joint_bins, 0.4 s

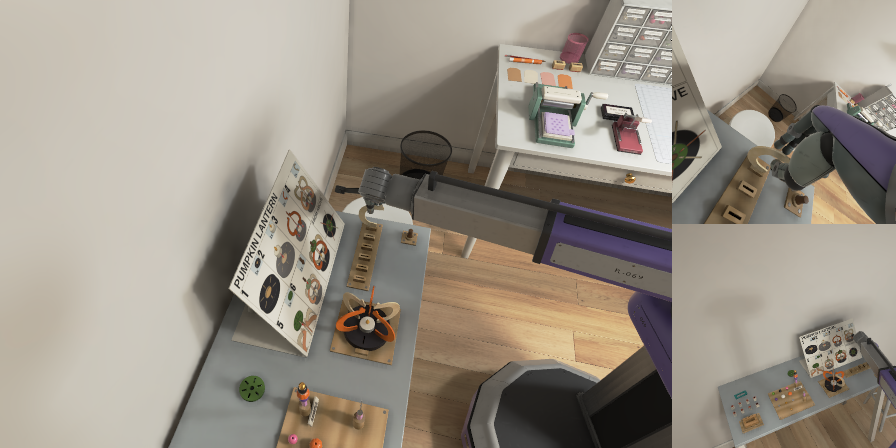R joints 31 83 236 -37 -75 83, 641 -481 110, 0 -1 -100, -29 -96 1, 14, tips 15 33 122, 23 62 123, 7 62 123, -8 32 78, -18 32 70. Torso joints 700. Base. Camera 803 346 1070, -5 -62 -78, -100 7 1

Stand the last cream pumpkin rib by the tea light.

129 128 129 130 128 124 6 128 133 128 128 125 127 128 123 128 128 128 128 128 128 128 128 128 128 128
